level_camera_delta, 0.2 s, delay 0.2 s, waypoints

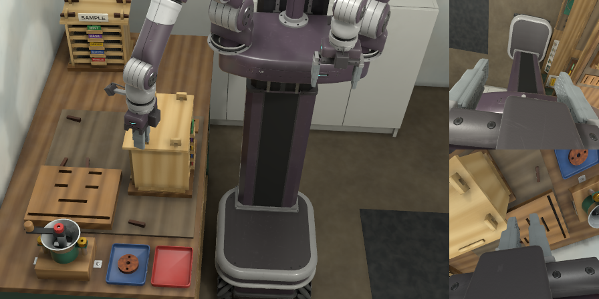R -173 1147 1119, -5 100 2, -32 0 -95, 17. L 322 1044 1252, 0 100 0, -100 0 3, 94. Base. Camera 1457, 3 72 69, 100 -3 0

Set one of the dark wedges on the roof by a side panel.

R499514497500500500503 L500500500500500500500 B500500500
